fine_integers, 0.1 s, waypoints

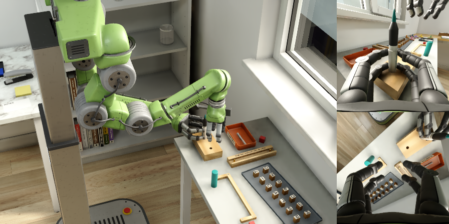R 443 -216 178, 5 2 -100, 57 82 5, 44, tips 18 -30 146, 18 30 147, -18 29 146, -18 -29 146. L 456 -68 67, 58 -82 0, -82 -58 0, 12, tips 19 14 145, 18 -14 146, -18 -14 146, -18 14 146. Base. Camera -183 -1490 1382, 25 75 -61, 95 -33 -1
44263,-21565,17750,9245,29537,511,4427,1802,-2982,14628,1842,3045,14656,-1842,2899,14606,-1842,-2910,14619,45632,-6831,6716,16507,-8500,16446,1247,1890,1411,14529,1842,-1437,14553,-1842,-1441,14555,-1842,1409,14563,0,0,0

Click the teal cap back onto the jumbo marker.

42980,-27280,15830,128,29816,381,4462,1798,-2970,14628,1842,3035,14662,-1842,2931,14613,-1842,-2883,14611,45649,-6863,6687,16536,-8408,16404,45,1891,-1476,12836,1742,2774,11751,-1942,2745,11857,-1942,-2709,11747,-26,-17,-1
